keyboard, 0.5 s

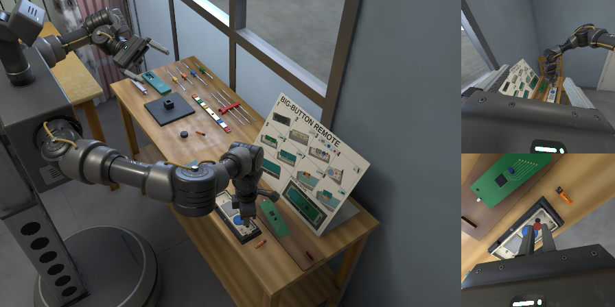R 47 1078 769, 0 100 0, 7 0 -100, 15. L -237 689 1062, 80 7 -60, -57 40 -72, 110. Base. Camera 1133, 0 71 70, 100 0 0

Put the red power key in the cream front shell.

R> f2 s1 x2
